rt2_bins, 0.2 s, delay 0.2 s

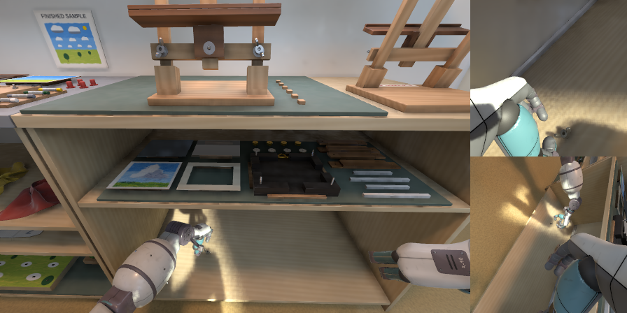R 585 -384 557, 44 -43 -79, 32 89 -31, 78, tips 21 9 153, 34 107 155, 9 107 154. L 942 156 118, 0 0 -100, -91 41 0, 18, tips 24 -31 133, 26 -85 135, 9 -55 93. Base. Head 0 30. Camera 356 0 969, 87 0 -50, 0 -100 0

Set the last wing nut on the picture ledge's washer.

0 128 128 128 128 128 128 87 128 128 128 128 128 128 128 128 128 128 128 127 128 128 125 222 128 126 127 128 130 128 128 128 128 128 128 128 128 128
